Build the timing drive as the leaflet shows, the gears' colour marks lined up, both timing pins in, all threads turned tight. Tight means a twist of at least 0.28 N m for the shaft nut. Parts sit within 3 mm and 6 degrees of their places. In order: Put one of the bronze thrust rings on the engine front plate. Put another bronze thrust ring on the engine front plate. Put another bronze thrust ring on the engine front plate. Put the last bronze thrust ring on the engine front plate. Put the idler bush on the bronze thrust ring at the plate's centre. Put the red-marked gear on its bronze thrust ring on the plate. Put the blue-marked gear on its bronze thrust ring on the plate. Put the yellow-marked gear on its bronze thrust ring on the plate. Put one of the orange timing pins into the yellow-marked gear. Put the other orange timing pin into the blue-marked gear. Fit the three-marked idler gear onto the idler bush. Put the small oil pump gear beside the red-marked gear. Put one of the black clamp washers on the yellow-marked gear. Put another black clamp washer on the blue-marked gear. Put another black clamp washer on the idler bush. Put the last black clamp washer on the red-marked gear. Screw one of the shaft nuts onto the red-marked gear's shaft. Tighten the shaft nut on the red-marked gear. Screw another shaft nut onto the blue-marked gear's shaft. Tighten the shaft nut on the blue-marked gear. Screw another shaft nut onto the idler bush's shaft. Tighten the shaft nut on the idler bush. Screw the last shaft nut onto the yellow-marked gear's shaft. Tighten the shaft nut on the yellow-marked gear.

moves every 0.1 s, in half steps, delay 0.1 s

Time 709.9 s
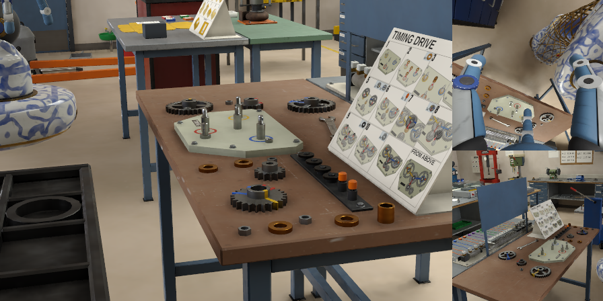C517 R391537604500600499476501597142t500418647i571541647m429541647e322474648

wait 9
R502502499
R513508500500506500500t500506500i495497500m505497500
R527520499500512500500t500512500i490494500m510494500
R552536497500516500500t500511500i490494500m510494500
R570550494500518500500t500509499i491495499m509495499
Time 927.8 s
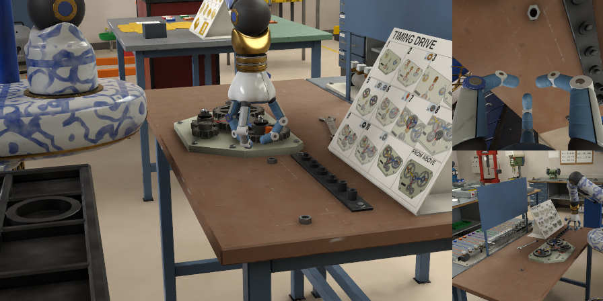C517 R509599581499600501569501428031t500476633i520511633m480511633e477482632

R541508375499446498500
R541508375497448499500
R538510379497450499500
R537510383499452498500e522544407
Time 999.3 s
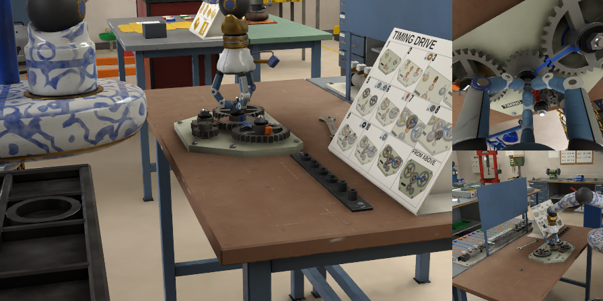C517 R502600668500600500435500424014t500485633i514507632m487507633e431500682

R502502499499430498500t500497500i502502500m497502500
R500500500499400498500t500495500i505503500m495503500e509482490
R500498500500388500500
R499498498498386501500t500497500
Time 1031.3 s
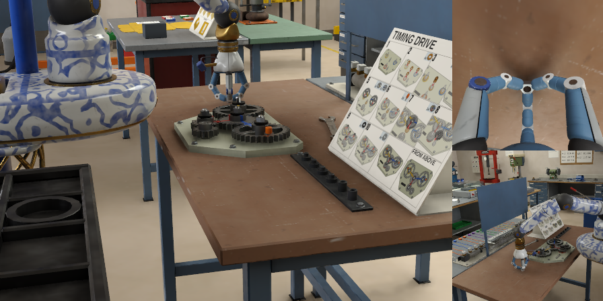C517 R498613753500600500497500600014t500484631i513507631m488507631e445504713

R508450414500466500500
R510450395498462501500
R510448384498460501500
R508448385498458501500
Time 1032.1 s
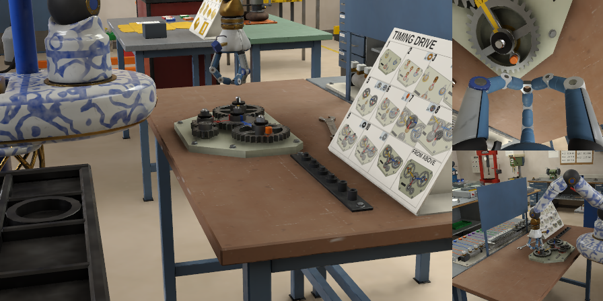C517 R501593712501600501444499583014t500484631i513507631m488507631e448473691

R507500430498460501500
R504512446498464501500
R504516463498468501500
R502510476497474499500
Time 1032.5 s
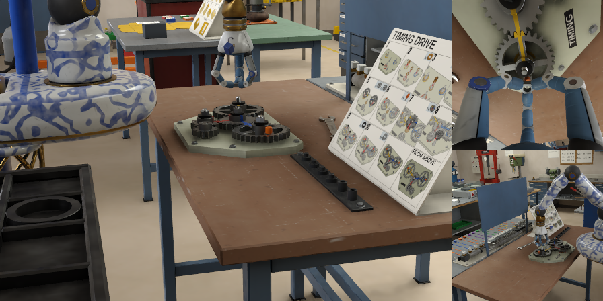C517 R503593698500600501423499564014t500484631i513507631m488507631e452468681

R500504489497486499500
hold
hold
hold
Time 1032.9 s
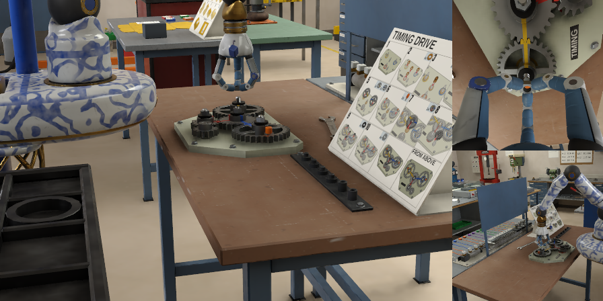C517 R503594696500600500417501556014t500484631i513507631m488507631e454468680

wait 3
R500502500501490502500
R501506497501476502500
R501510497500464500500e509502497
R501510497502460499500e509504497
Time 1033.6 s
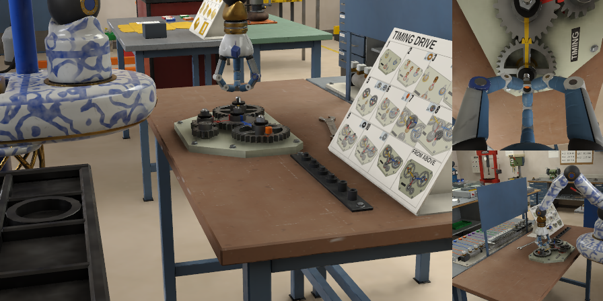C517 R503595696500600500413500550014t500484631i513507631m488507631e455468679

R500510500502468499500e511504496
R502510499500480500500
R502510499
R500510500i493495495
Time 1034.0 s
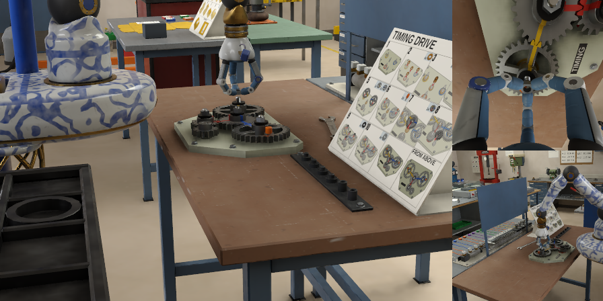C517 R503597696500600500404500529014t500484631i513507631m488507631e457469679

R500508500500500500500
R500506500
R500504500
R499504498
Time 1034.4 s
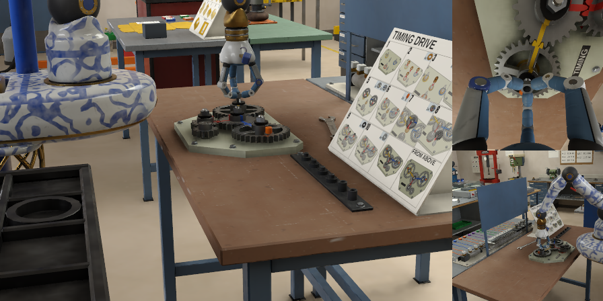C517 R503599696500600500404500528014t500484631i513507631m488507631e458470679

R499506498
R500506500
R500506500
R499506498
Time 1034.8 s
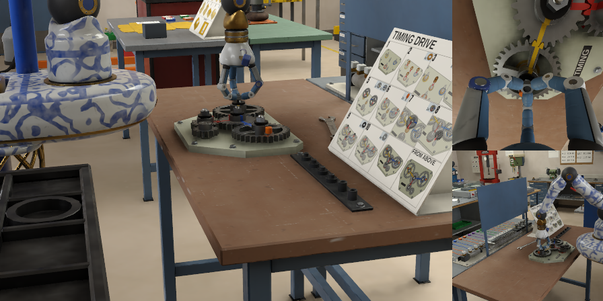C517 R503600696500600500404500528014t500484631i513507631m488507631e458471680

R499506498
hold
R500498500
hold
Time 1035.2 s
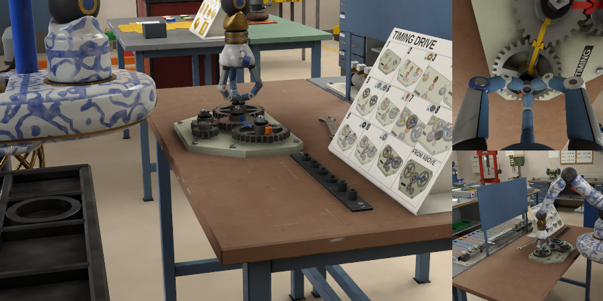C517 R503601696500600500404500528014t500484631i513507631m488507631e459471680

hold
hold
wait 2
R501500497500514500500
R501500497500534500500
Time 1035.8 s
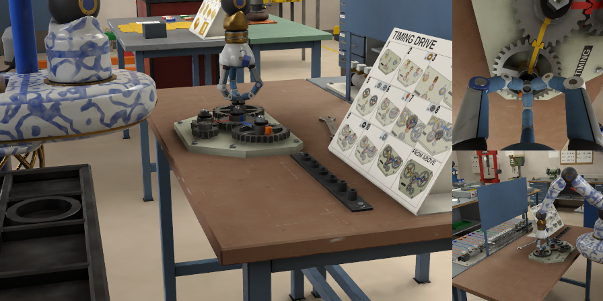C517 R503600696500600500404500528014t500484631i513507631m488507631e459471680

R501500497500566500500
R501502497500596500500
R501500497500612500500e478512535
R501500497500616500500
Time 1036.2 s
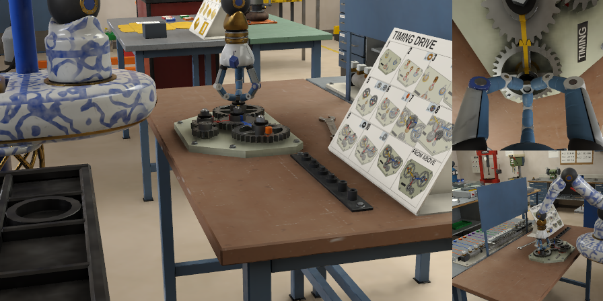C517 R503600696500600500425500566014t500484631i513507631m488507631e457472683

R501500497500616500500i493496496m507495495
R501500497500618500500e477516536
R499500498500616500500
R499500498500616500500
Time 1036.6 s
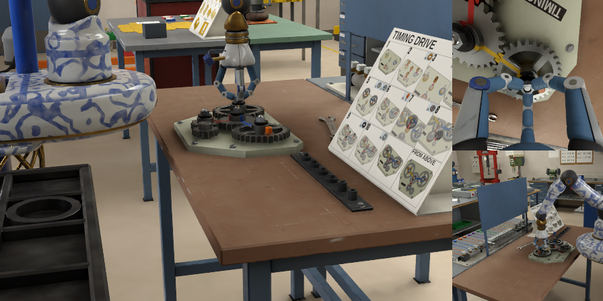C517 R503601696500600500499500600014t500484631i513507631m488508632e452475690

R499500498500616500500e477522536
R500500500500616500500
R500500500500616500500
R500500500502616499500e477524531
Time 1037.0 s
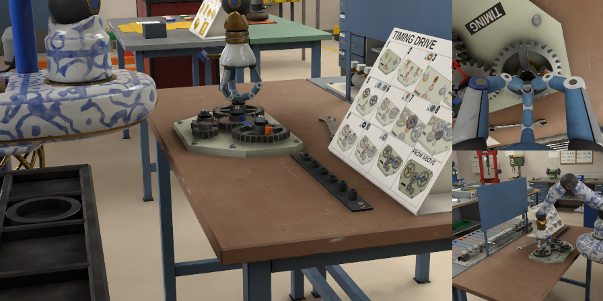C517 R503601696500600500574500567014t500484631i513507631m488507632e447479697

R498500501500614500500
R498500501500614500500
R498500501500614500500e480526528
R498500501500616500500
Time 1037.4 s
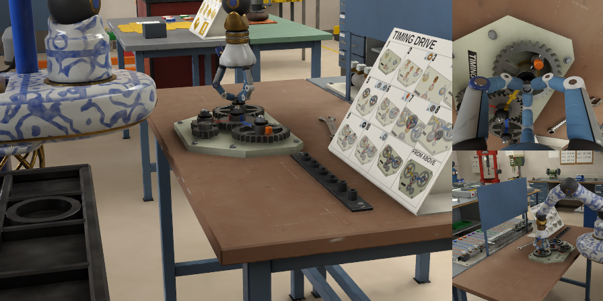C517 R504601696500600500600500490014t500484631i513507631m487507631e443484703

R499500503500614500500e480530526
R499500503500614500500
R499498503500614500500e482526521
R501498502500616500500
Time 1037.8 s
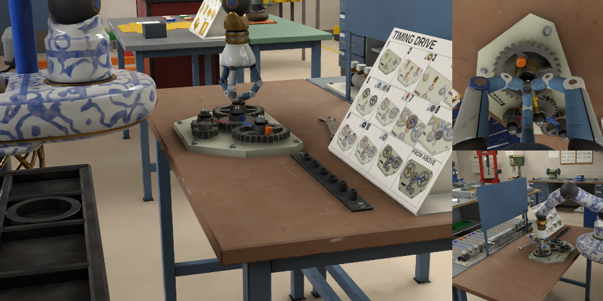C517 R503601695500600500559500420014t500484631i513507632m487507632e439490709

R501500502500616500500e484528521
R501500502500616500500i493496495m507494495
R501498502500614500500e485528518
R501498502500608500500t500503498i495496496m506496496
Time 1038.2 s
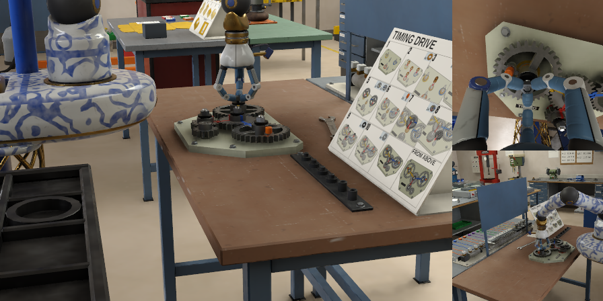C517 R503601695500600500479500402015t500484631i513507632m487507632e436495712

R501498504500582500500t500501500i498499499m502499499
R501498502500548500500t500499500i501500500m500501500
R501498502500506500500i501501500m499500500
R501500502500470500500t500498500m498500500e502500499
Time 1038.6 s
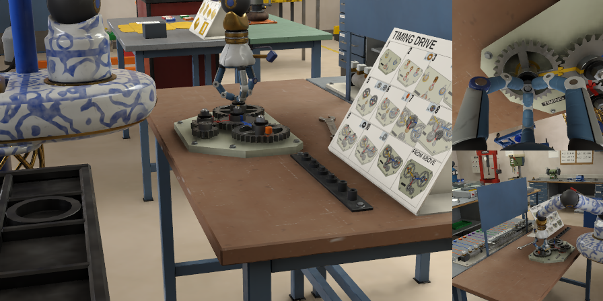C517 R503601696500600500428500431016t500484632i514508632m487509632e435499715

R502500499500430500500t500497499i501501499m498500499
R502498499500402500500i502501499m497501499
R500498500500388500500t500498500e510476486
R500498500499386498500i502501500m498502500
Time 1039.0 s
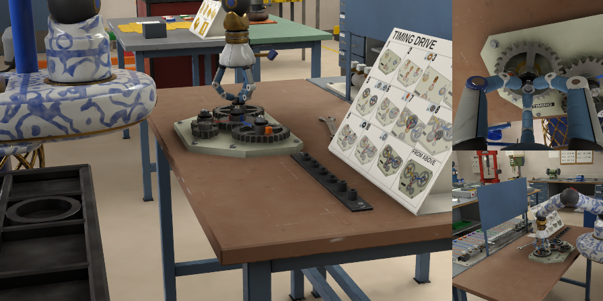C517 R503600696500600500464500407022t500481631i516509632m484509632e436496713

R499498498499384498500i501500500e511476483
R499498498500384500500i501500500
R499498498500384500500t500499501i501500501e516474479
R500498500500386500500i501501501m499500501
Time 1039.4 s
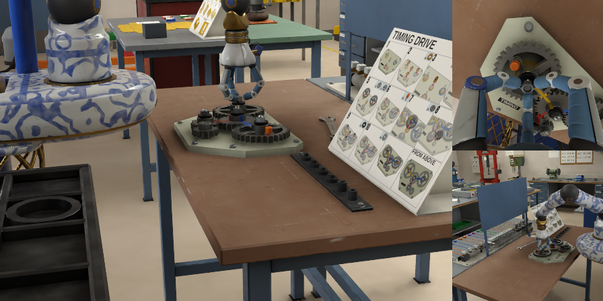C517 R503600696500600500546500411025t500480631i518510632m482511632e438491710

R500498500500386500500
R500498500500384500500e517474477
R500500500500386500500
R500500500500386500500
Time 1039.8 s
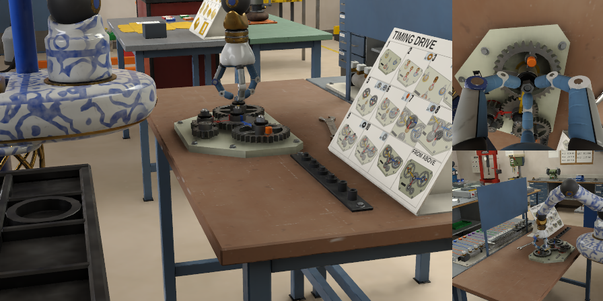C517 R503600696500600500597500474027t500479632i519510633m482511633e442485705

R500498500500386500500e519476470
R500498500500386500500
R500498500500384500500
R501498497500386500500e519478470
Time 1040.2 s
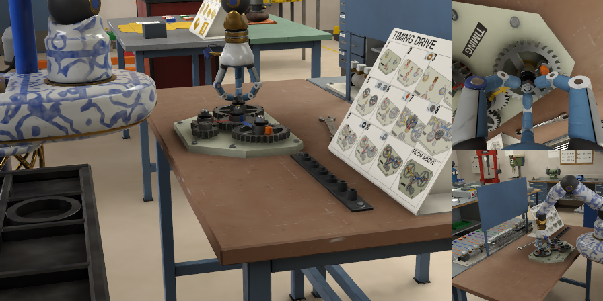C517 R503600696500600500584500554027t500479632i519511633m482511633e446480698

R499498498500386500500
R498498501500386500500
R500498500500386500500
R502498499499386498500e520486472
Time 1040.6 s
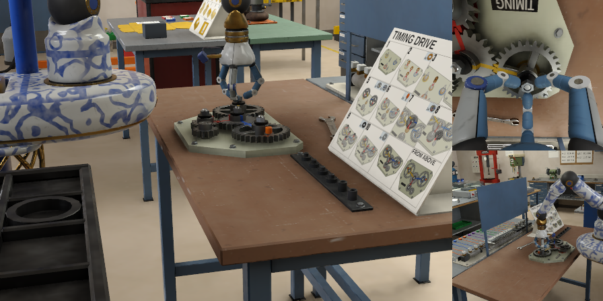C517 R503600696500600500516500599027t500479632i519511633m482511633e451475691

R500500500499384498500
R498500501500384500500
R499500498500386500500e521490469
R501498497500390500500t500503500i498499500m503499500
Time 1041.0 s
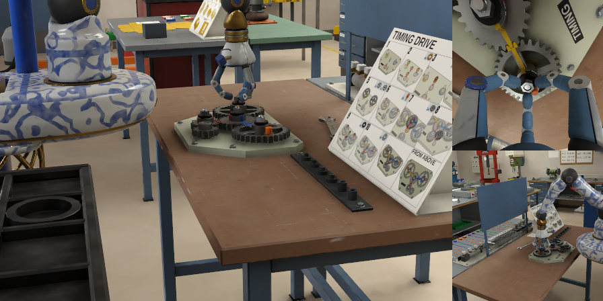C517 R503600696500600500437500578027t500479632i519511633m482511633e455472684

R500498500500416500500t500505500i496498500m504498500
R500500500500444500500t500505500i496498500m504497500
R500500500500472500500t500504500i496498500m504497500
Rt500503500i496497500m505497500
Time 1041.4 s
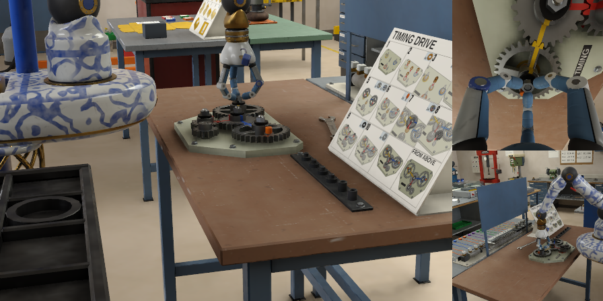C517 R503600696500600500403500526019t500483632i516509633m485509633e458471679

Rt500499500i496497500m500500499
Rt500500499i498499498m503498497
R500500500500504500500t500503497i495497495m506496495
R500500500500518500500t500505497i494497495m508496495
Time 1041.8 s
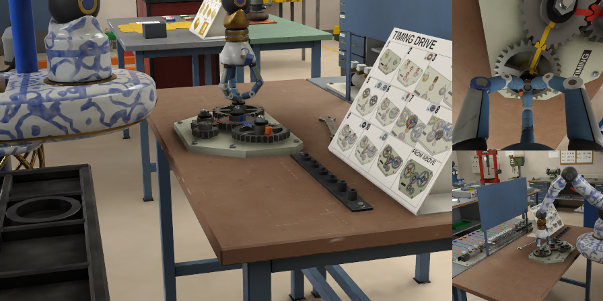C517 R503599696500600500402500521016t500484633i514508633m485508633e459470679

R500500500500538500500t500504498m507496496
R500500500500570500500e483508525
R498502501500598500500
R498502501500614500500t500504498i494497496m507496496
